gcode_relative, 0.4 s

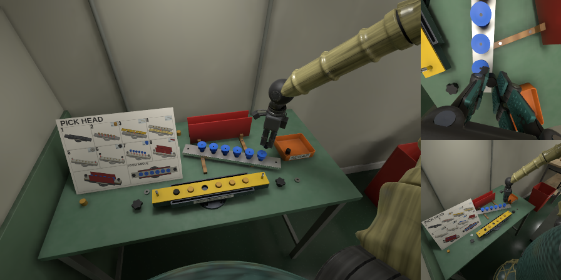R 604 -483 978, 0 1 -100, 67 -75 -1, 18. Base. Head -22 44. Camera 127 -32 1575, 67 -27 -70, -38 -93 0

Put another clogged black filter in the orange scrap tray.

G91 G1 X22.5 Y-94.1 Z-5.5 A-0.2 B0.0 C-33.7 S0.0
